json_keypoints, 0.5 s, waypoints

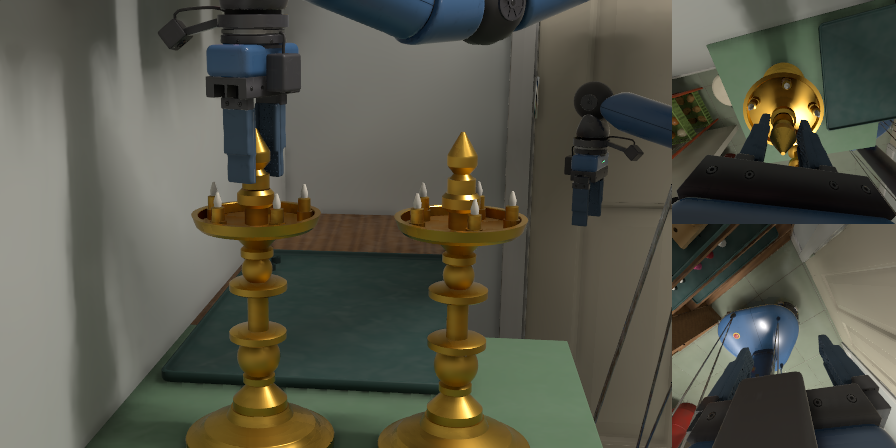R 272 -215 843, 0 0 -100, 0 -100 0, 94. L 348 819 1078, 0 0 -100, -1 -100 0, 39. Base. Camera -180 1589 1230, 48 -85 -22, -87 -49 0
{"right": {"points": [271.9, -215.2, 962.7, 271.9, -158.2, 842.7, 271.9, -272.2, 842.7]}, "left": {"points": [348.6, 818.9, 1197.8, 347.9, 789.4, 1077.8, 348.5, 848.4, 1077.8]}, "base": [0.0, 0.0, 0.000]}

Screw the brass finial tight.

{"right": {"points": [272.0, -215.3, 962.9, 272.0, -158.3, 842.9, 272.0, -272.3, 842.9]}, "left": {"points": [347.8, 818.5, 1197.6, 355.8, 812.6, 1077.6, 340.4, 825.4, 1077.6]}, "base": [0.0, -0.1, 0.000]}
